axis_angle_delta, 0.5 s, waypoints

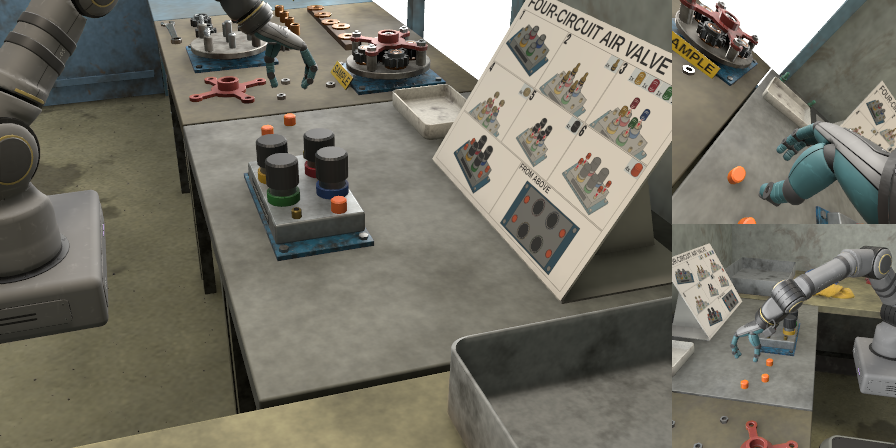R 531 319 90, -1 0 -100, 96 -28 -1, 42, tips 13 12 105, 20 66 105, 6 67 105. Base. Camera 253 -1029 562, 22 84 -49, 96 -27 -2

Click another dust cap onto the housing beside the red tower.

position: 0.1 2.0 -5.0; rotation: 0.00 -0.01 1.00 5.9; gripper: 4.1; thumb: 0.0 0.0 0.0; index: 0.0 0.0 0.0; middle: 0.0 0.0 0.0
base: 0.0 0.0 0.0
